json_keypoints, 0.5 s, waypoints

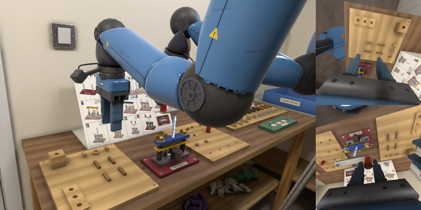R 464 53 1034, 26 -1 -97, 5 100 0, 28. L 482 215 984, -1 0 -100, 100 -3 -1, 47. Base. Camera 2 450 1204, 74 -60 -30, -61 -79 7
{"right": {"points": [432.4, 54.2, 1150.0, 462.3, 28.6, 1034.1, 464.7, 76.6, 1034.1]}, "left": {"points": [482.9, 215.7, 1103.9, 515.9, 214.3, 983.7, 448.7, 216.1, 984.1]}, "base": [0.0, 0.0, 0.000]}

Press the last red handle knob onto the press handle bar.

{"right": {"points": [443.2, 11.8, 1178.8, 472.8, -19.0, 1063.0, 475.7, 38.9, 1062.9]}, "left": {"points": [481.9, 215.4, 1104.1, 515.6, 214.5, 984.1, 448.3, 215.8, 984.1]}, "base": [0.1, -0.1, 0.000]}
